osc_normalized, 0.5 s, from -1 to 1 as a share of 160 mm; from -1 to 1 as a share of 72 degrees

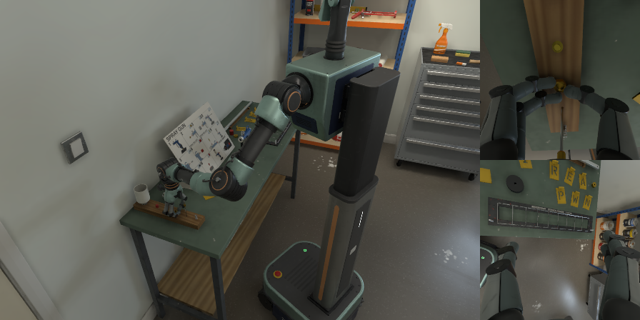R 509 -390 264, 48 -16 -86, 46 -79 40, 126, tips 0 -75 146, 12 74 147, -12 74 147. L 387 514 29, 0 0 -100, 29 -96 0, 6, tips 0 14 129, 12 -14 131, -12 -4 129. Base. Camera -547 962 979, 62 -54 -57, -67 -74 -3

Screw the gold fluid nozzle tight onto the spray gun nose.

[0.002, 0.001, 0.000, 0.000, 0.000, 0.000, -1.00, 0.000, 0.000, 0.000, 0.000, 0.000, 0.000, 0.000, 0.000, 0.000, 0.193, -0.167, 0.361, -0.040, -0.108, 0.172, 1.00, 0.000, 0.000, 0.000, 0.000, 0.011, -0.001, 0.000, 0.000, 0.000, 0.000, 0.000, 0.000]
